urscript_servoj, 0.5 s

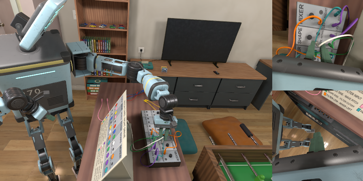R joints 99 31 -78 131 -86 69 -9, 288 9 186, -16 50 -85, 95 30 0, 0. L joints 100 54 -86 60 94 -73 -28, 606 475 93, 20 -13 -97, -54 -84 0, 17. Torso joints 470. Base. Camera 1004 -8 781, -68 48 -55, 54 84 7
servoj([1.7260, 0.5411, -1.3631, 2.2807, -1.5084, 1.2096, -0.1639]) # right
rq_move(255) # right
servoj([1.7465, 0.9488, -1.5038, 1.0540, 1.6393, -1.2738, -0.4851]) # left
rq_move(216) # left
set_torso([0.470])
set_base([0.000, 0.000, 0.0000])

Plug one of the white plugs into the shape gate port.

rq_move(254) # right
servoj([1.7078, 0.9402, -1.4979, 1.0414, 1.6345, -1.2332, -0.4951]) # left
set_base([0.000, 0.000, -0.0002])
